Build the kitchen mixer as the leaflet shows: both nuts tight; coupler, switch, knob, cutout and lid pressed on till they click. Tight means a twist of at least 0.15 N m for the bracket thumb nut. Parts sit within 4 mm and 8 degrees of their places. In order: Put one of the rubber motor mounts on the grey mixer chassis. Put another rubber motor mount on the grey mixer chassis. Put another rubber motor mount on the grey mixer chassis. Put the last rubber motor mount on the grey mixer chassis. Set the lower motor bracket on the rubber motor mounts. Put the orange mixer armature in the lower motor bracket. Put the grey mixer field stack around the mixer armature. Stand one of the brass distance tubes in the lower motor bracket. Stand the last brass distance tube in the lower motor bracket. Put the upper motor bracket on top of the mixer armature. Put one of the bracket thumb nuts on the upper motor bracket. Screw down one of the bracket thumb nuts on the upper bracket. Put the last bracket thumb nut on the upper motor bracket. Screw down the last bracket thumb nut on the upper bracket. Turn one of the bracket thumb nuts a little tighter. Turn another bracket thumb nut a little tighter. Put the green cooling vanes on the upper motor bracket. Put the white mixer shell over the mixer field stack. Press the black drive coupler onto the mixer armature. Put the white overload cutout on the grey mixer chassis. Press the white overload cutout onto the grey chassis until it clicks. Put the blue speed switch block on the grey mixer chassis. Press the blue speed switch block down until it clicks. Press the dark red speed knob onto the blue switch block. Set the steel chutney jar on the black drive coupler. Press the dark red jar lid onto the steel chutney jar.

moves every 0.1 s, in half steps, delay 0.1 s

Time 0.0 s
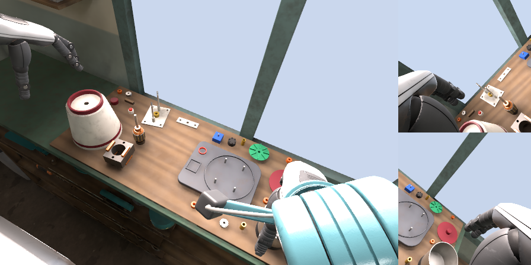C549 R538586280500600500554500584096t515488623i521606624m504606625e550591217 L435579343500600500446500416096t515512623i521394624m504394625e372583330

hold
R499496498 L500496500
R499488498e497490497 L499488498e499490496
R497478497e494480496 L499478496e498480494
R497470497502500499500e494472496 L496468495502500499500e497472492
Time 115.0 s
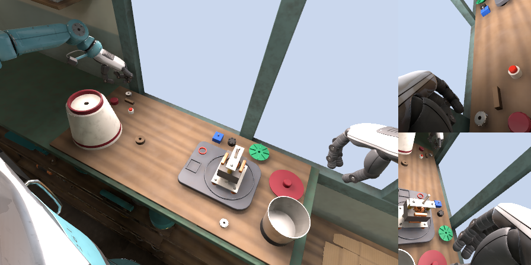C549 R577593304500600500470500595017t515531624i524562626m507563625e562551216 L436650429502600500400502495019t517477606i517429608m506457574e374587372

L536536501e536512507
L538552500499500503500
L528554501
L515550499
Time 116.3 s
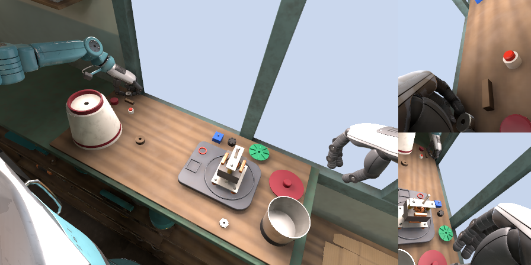C549 R577593304500600500470500595017t515531624i524562626m507563625e562551216 L443665428501600500400501495013t517473606i518433607m506457574e385594373

Lt500499500i500505500
Lt500498500
Lt500502500i500501500
Lt500499499i501502499m500500499
Lt500496498i501505498m500500497
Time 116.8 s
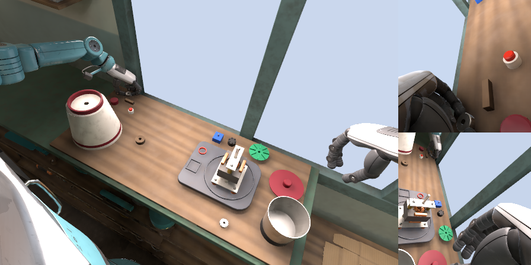C549 R577593304500600500470500595017t515531624i524562626m507563625e562551216 L443665428501600500400501495010t517472607i518436608m506457574e385594373

Lt500493497i501506497
L502492499m500500497
L503480497t501496499i501505499m500500497
L515468482500502500500i501505498m500500497
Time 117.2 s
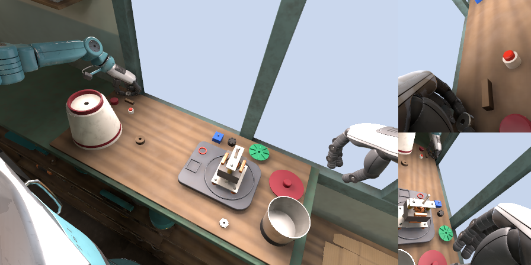C549 R577593304500600500470500595017t515531624i524562626m507563625e562551216 L443664428501600500400501495009t517471606i518437607m506457571e384594373

L534460457500504500500i501506498m500500497
L552458434500506500500t500496498m500500497
L564462420499508498500t500495498i501507497m500500497e475476502
L568468414499508498500m500500497e489478504
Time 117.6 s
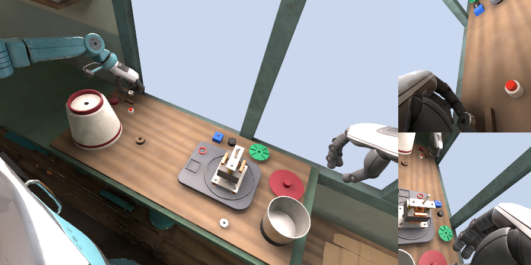C549 R577593304500600500470500595017t515531624i524562626m507563625e563551216 L451656418500600500400500498008t518470606i518437608m506457567e377588373

L570472413499508498500t500494497i501508496m500500497
L570472413500508500500m500499498
L570474412498508501500
L572472411499508498500m500499499
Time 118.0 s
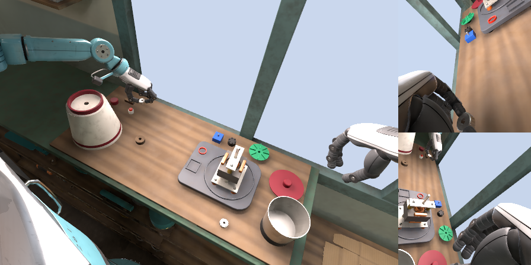C549 R577593304500600500470500595017t515531624i524562626m507563625e562551216 L464651402501600500400501503008t518470606i518437608m506456564e378586374

L570476412499508498500e535492510
L570474413500508500500
L570474412498508501500
L570474412497508499500
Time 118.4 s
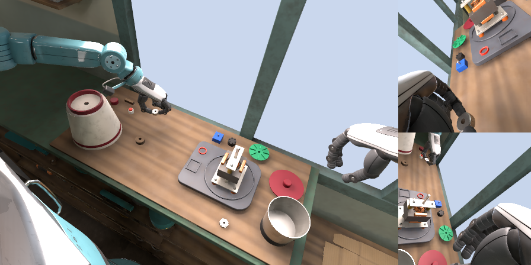C549 R577593304500600500470500595017t515531624i524562626m507563625e562551216 L480644382501600500400501510009t518470606i518437608m506455563e388585376

L570474413499508498500
L570474412500508500500
L570472412500508500500e573492499
L570472413500508500500e578490495
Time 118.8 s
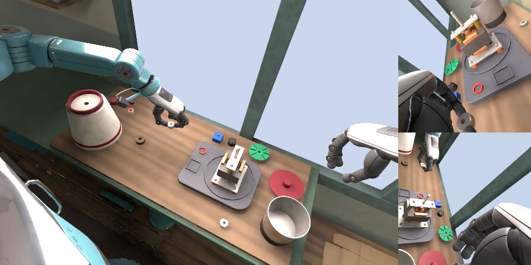C549 R577593304500600500470500595017t515531624i524562626m507563625e562551216 L495639363501600500401501515009t518470606i518437608m506455563e402585376

L568474414500508500500e581492490
L568476412500508500500e583494485
L570474412499508498500
L572472413499508498500
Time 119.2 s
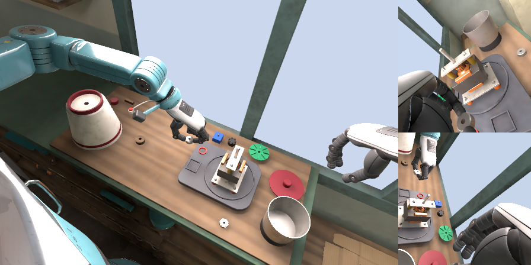C549 R577593304500600500470500595017t515531624i524562626m507563625e562551216 L507634347501600500402501520009t518470606i518437608m506455563e415583374

L572474413500508500500
L573478423500508500500
L577484441499508498500
L568496471499506498500
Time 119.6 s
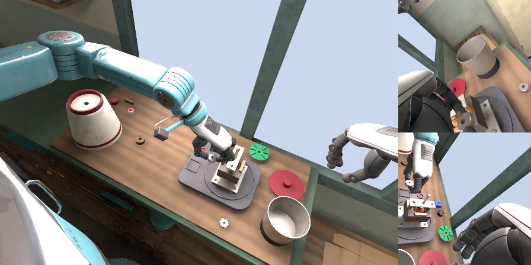C549 R577593304500600500470500595017t515531624i524562626m507563625e562551216 L523629329501600500403501526009t518470606i518437608m506455563e433582367

L551508506
L528512522
L509508516
L502502506
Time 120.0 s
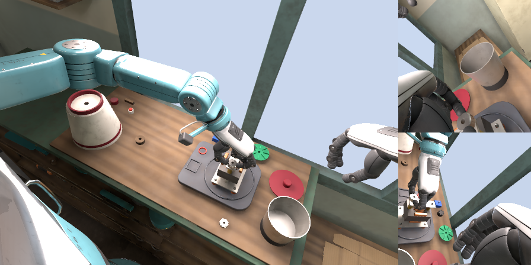C549 R577593304500600500470500595017t515531624i524562626m507563625e562551216 L534630328501600499404501528009t518470606i518437608m506455563e443583360

Le501492502
hold
hold
L498502501502500499500
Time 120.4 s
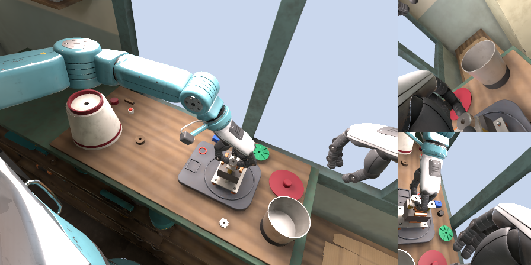C549 R577593304500600500470500595017t515531624i524562626m507563625e562551216 L534630329501600499404501528009t518470606i518437608m506455563e443582361

L499504503
hold
L501504502t499495498
L500506500
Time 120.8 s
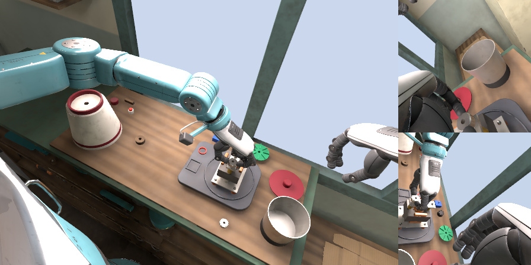C549 R577593304500600500470500595017t515531624i524562626m507563625e562551216 L534631329502600500404501528009t518470606i518437608m506455563e442582361

L500510500
hold
hold
hold
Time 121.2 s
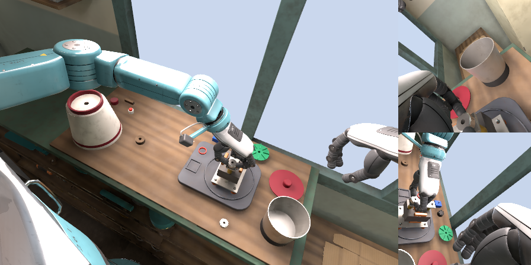C549 R577593304500600500470500595017t515531624i524562626m507563625e562551216 L534632329501600500404501528009t518470607i518437608m506455563e442583361

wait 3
L500496500
hold
hold
L501498502500516500500
L501498502500534500500
L502502499500558500500
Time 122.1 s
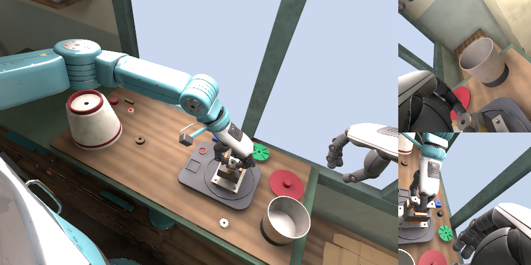C549 R577593304500600500470500595017t515531624i524562626m507563625e562551216 L534632329502600500405501532009t518470607i518437608m506455563e442583361

L502502499500576500500
L502502499500582500500e547496457
L502502499500576500500e556480448
L502500499500572500500
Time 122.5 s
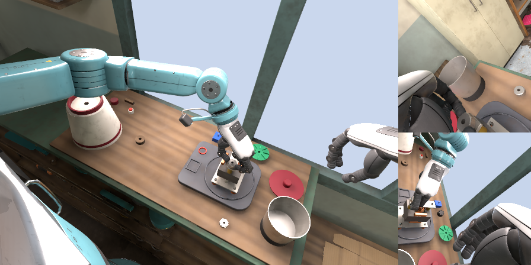C549 R577593304500600500470500595017t515531624i524562626m507563625e562551216 L534632329501600500431501573009t518470607i518437608m506455563e448584355

L500498500500554500500e553474438
L500498500500526500500
hold
hold
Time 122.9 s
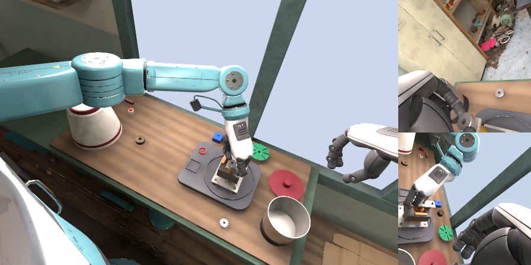C549 R577593304500600500470500595017t515531624i524562626m507563625e562551216 L534632329501600499463502593009t518470607i518437608m506455563e458580344

hold
Lt499496498i501506497
L500496500t500499499i500502499
L500486500501494502500t500501500i500499500
L500478500501490502500t500502500i500499500
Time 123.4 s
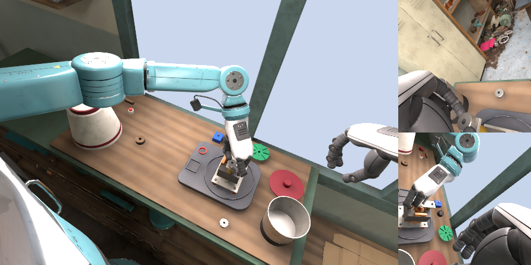C549 R577593304500600500470500595017t515531624i524562626m507563625e562551216 L534632329501600499463501593009t518470607i518437608m506455563e458579344

L500482500500492500500t500503500i500498500
Lt499505501i499494500m500501504
Lt499503500m500502507
Lm500502507
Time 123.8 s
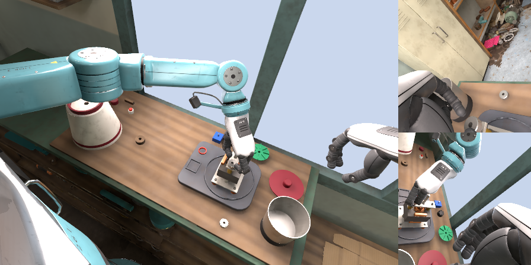C549 R577593304500600500470500595017t515531624i524562626m507563625e562551216 L534629329501600499458501591014t518473607i517434608m506456564e457578347

Lm500500506
Lm500499505
hold
L497502499
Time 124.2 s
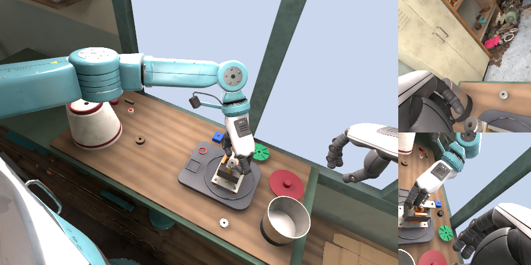C549 R577593304500600500470500595017t515531624i524562626m507563625e562551216 L534629329501600499458501591016t517475607i517431608m506457573e457578347

hold
hold
hold
L501500502501466502500t500497500i500503500
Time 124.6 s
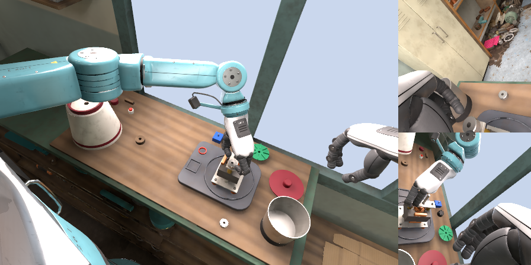C549 R577593304500600500470500595017t515531624i524562626m507563625e562551216 L534629329501600499458501591017t517475607i517431608m506456574e456579347

L501500502501434502500t501495500i501505500
L499502503500420500500i501505500e440488566
L497500499499420498500t500497500i501505500
L499500498499420498500i500504500
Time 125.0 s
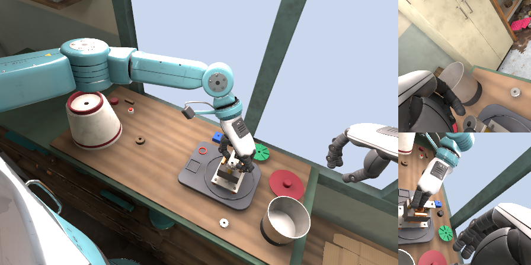C549 R577593304500600500470500595017t515531624i524562626m507563625e563552216 L534630329500600501423500564010t518471607i518435608m506456574e446576359

L497500499497420499500t500499500e477472520
L497500499497420499500t500498500e488500508
L500506500497438499500t500500499i501502499
L503512501499464498500i500501500
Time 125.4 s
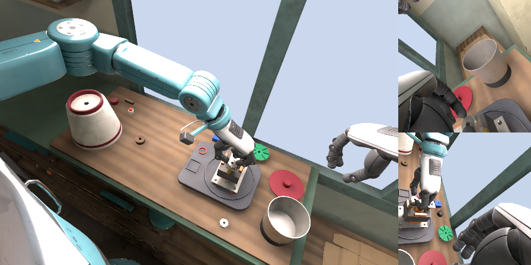C549 R577592304500600500470500595017t515531624i524562626m507563625e562551216 L533629329501600500402500519007t518469607i518438608m506456574e443573362

L503512501500508500500t500500499i500501499
L500510500501550502500t500497499i500502499m500500498
L500508500501574502500t501495499i501504499m500500497
L501508502500580500500t501495499m500500497
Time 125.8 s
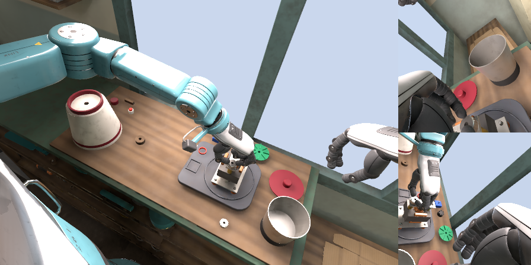C549 R577592304500600500470500595017t515531624i524562626m507563625e562551216 L534630329501600500402501520005t518468605i518440606m506456574e443575361

L500508500498582501500m500500497
L500508500498584501500t500499501i500500501m500500497
L500508500501584502500i499499501m500500497
L500502500500574500500t499502502i499498502m500500497
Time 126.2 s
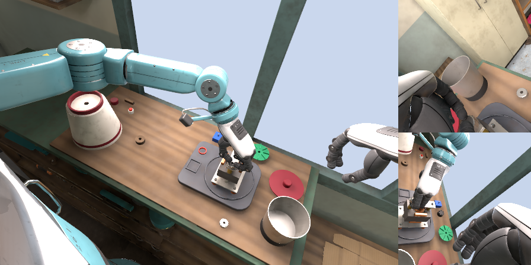C549 R577593304500600500470500595017t515531624i524562626m507563625e562551216 L534631329501600499429501570000t519464604i519443605m506456569e448581356

L499496498498552501500i499498502
L500492500498516501500m500500501
L501494502500472500500i500498501e470496537
L499498503502440499500t500502501i500498501m500502505
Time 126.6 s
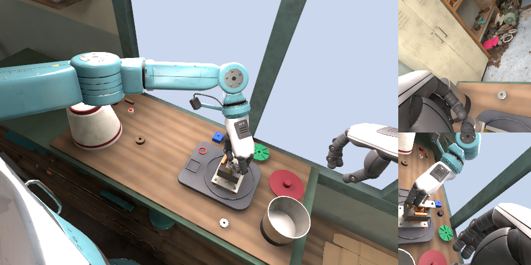C549 R577593304500600500470500595017t515531624i524562626m507563625e562551216 L534630328500600499458501591002t518465606i518441607m506456567e457580346

L496500501499424498500
L497498499499418498500m500500505
L499498498497416499500
L499498498497416499500e476482523
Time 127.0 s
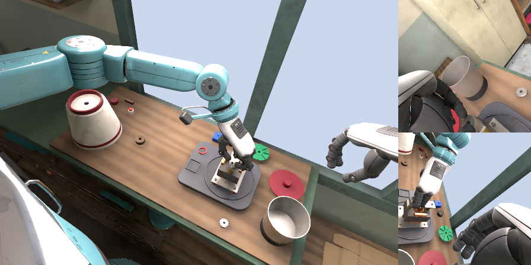C549 R577593304500600500470500595017t515531624i524562626m507563625e562551216 L534630329501600501420500559003t518467607i518439608m506458572e446578359

L497500499497420499500e486514509
L500506500497438499500
L503512501499462498500
L501512502500508500500
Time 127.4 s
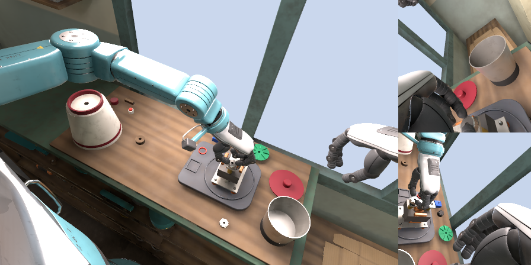C549 R577592304500600500470500595017t515531624i524562626m507563625e562551216 L534630329502600500400502507004t518467606i518439608m506457574e443578361

L500512500501552502500
L501510502501578502500i499499500
L502510499501584502500
L502510499501586502500t499501501
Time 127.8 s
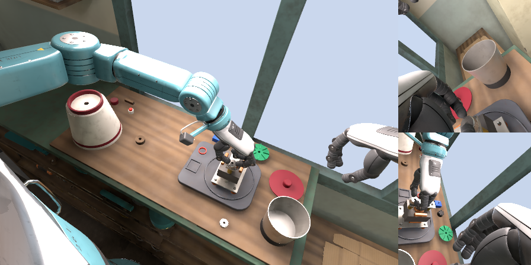C549 R577593304500600500470500595017t515531624i524562626m507563625e562551216 L534630329501600500406501535004t518467606i518439607m506457574e443579361

L500510500498586501500e548510454
L503510501498586501500e561490437
L502504499500570500500t499502502i499499502e562484433
L502496499499548498500
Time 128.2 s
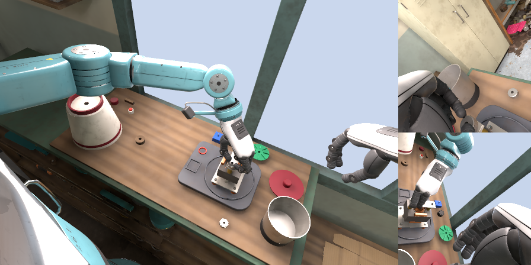C549 R577593304500600500470500595017t515531624i524562626m507563625e563551216 L534630329500600499443501582004t518467605i518439607m506457574e452580352

L500494500500506500500
L501496502500462500500i500501500
L499498503500434500500i500501499
L498498501499422498500t500499499
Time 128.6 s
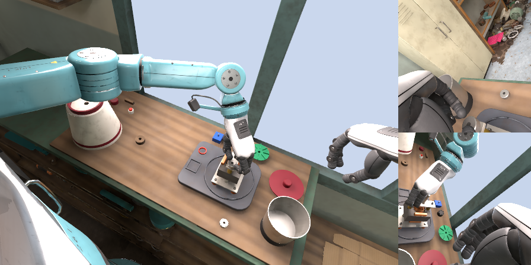C549 R577593304500600500470500595017t515531624i524562626m507563625e562551216 L534630329500600500443500582006t517468607i518438609m506457574e451580353

L500498500497418499500
L499498498497416499500
L497500499498418501500e480476521
L497502499498422501500e490508508
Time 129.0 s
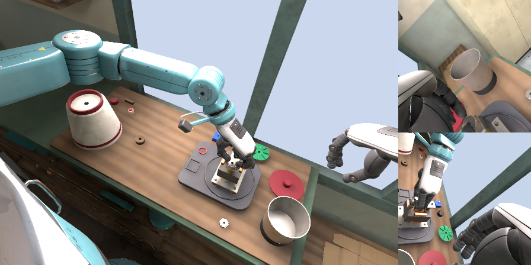C549 R577593304500600500470500595017t515531624i524562626m507563625e562551216 L534630329501600500410501544005t517468606i518438608m506457574e444576360

L500508500499442498500
L503512501499470498500
L500510500500518500500
L500510500501560502500
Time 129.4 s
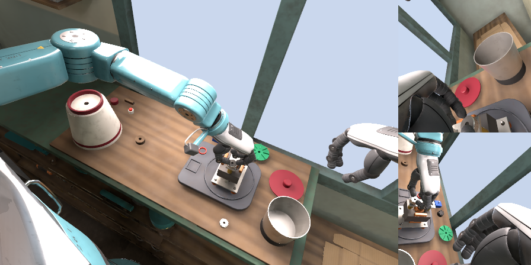C549 R577592304500600500470500595017t515531624i524562626m507563625e562551216 L534630329502600500400502505005t517468606i518439607m506457574e443578361

L503510501501580502500t501500501
L502510499498584501500
L502510499498586501500
L500510500500586500500i500500501
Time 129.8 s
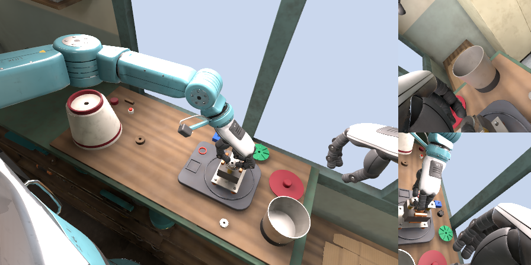C549 R577592304500600500470500595017t515531624i524562626m507563625e562551216 L534630329501600500414501551005t518467606i518439607m506457574e444580359

L500510500500584500500e565488436
L501504497498566501500i500500502e561474436
L501496497500540500500t500501502
L500494500500498500500t499501502
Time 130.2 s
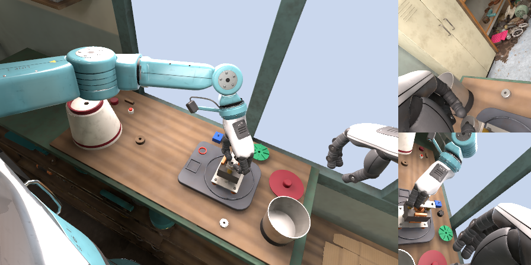C549 R577592304500600500470500595017t515531624i524562626m507563625e562551216 L534630329500600499454501589004t518467606i518439607m506457574e455579348

L501496504500456500500
L499498503500430500500t499500500i500500499
L497498499499440498500t500499499
L499498498497468499500
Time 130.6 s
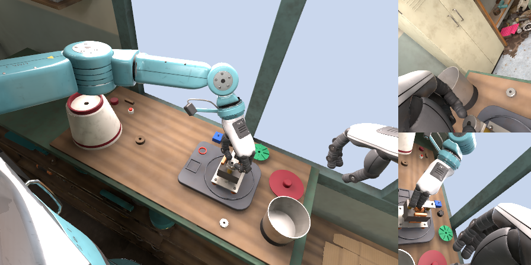C549 R577592304500600500470500595017t515531624i524562626m507563625e562551216 L534630329500600500431500573006t517468607i518438608m506457574e448578357

hold
hold
L501500502500470500500
L499500503500438500500
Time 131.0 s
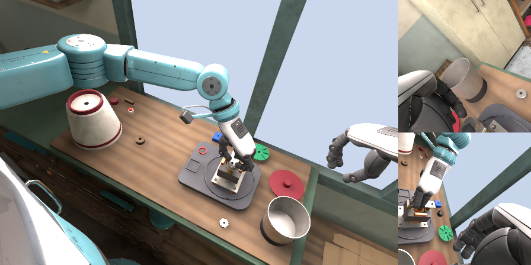C549 R577593304500600500470500595017t515531624i524562626m507563625e562551216 L534629329501600499425501567005t517467607i518438608m506457574e447578357

L498500501499424498500
L497500499499422498500e487488513
L499502498497432499500e493516504
L502510499497454499500
